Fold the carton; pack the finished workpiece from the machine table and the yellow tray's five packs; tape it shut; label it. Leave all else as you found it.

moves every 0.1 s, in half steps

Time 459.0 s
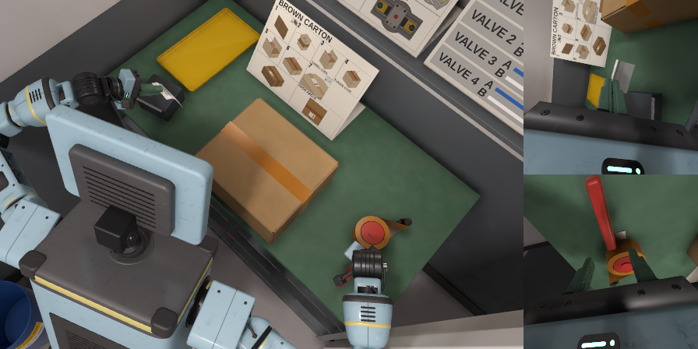C567 R584809310523594524427500568060e559761221 L434777429578553534460583461000e322761381

L561464444499536496500e532490524
L561474442501536496500e536494525
L559484442501538496500e538504524
L559492442501538496500e542510526
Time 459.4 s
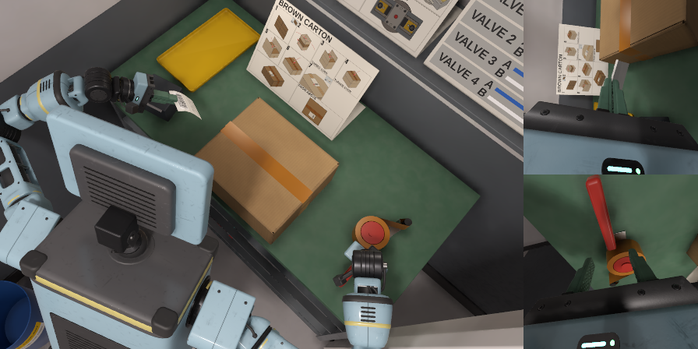C567 R584809310523594524427500568060e559761221 L449770415586551508453584475000e330760387

L559496442501536496500e544512525
L559504442499536496500e551518526
L559500442499536494500e559518526
L557502443501536496500e560520524
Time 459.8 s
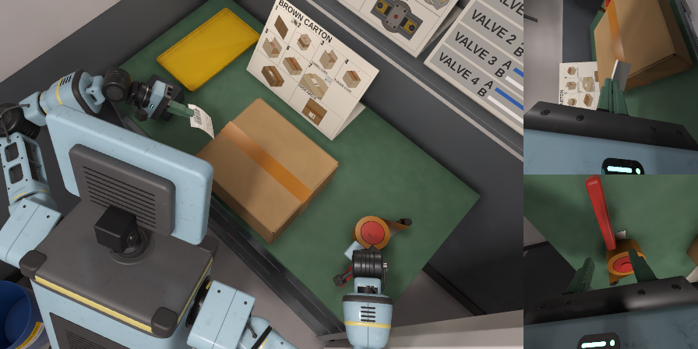C567 R584809310523594524427501568060e559761221 L461770403587548484451586488000e341763392

L557500443501538496500e564520523
L555500443501536496500e568518520
L557502441501536496500e573518517
L555500441499536496500e577516514
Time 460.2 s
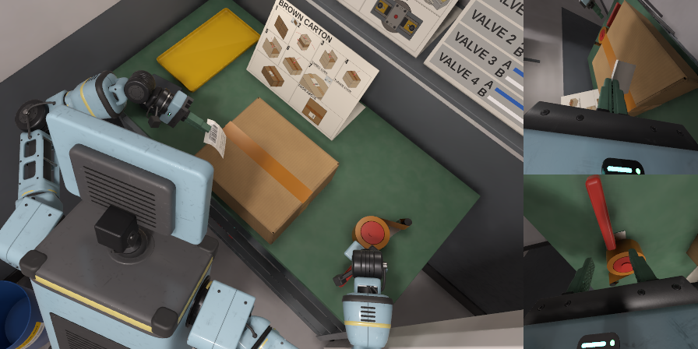C567 R584809310523594524427501568060e559761221 L472769392582545465452588501000e356767397

L555502443499536496500e582516511
L553502443501536496500e585514506
L553500443501536494500e586512502
L553502443501536496500e589510497
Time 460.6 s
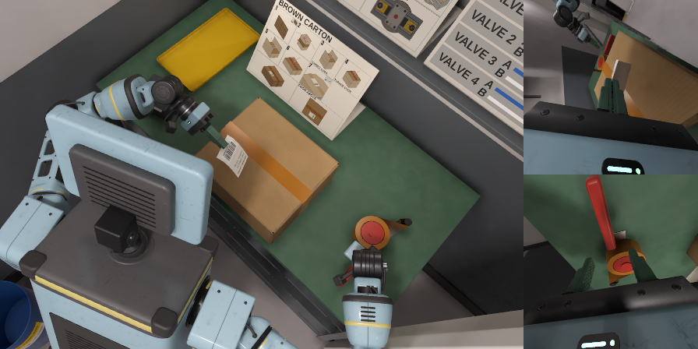C567 R584809310523594524427501568060e559761221 L485770377569542441458589516000e374770398

L553502443501536496500e594506492
L548502447501534496500e589502487
L541510454502530498500e580504483
L532520467502524500500e562506483
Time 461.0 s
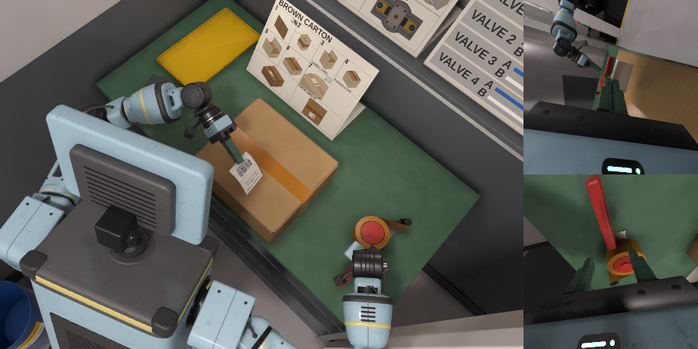C567 R584809310523594524427501568060e559761221 L495771366552541426466590527000e393772396

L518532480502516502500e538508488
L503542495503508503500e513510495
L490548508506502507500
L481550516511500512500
